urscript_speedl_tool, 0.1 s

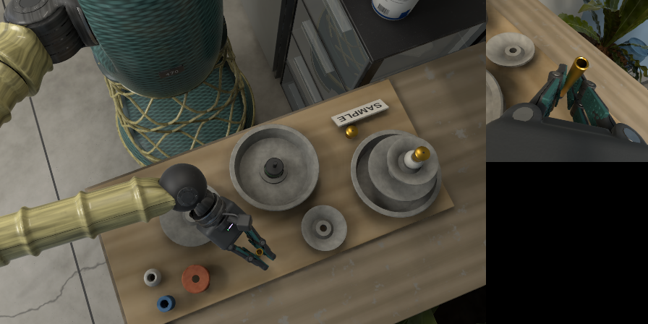R 31 914 51, 61 63 -48, -62 0 -79, 13. Camera 1800, 0 97 26, 100 0 0

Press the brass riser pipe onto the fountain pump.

speedl(in_tool([-0.003, 0.004, 0.000, 0.00, 0.00, 0.00]), a=5)
rq_move(255)
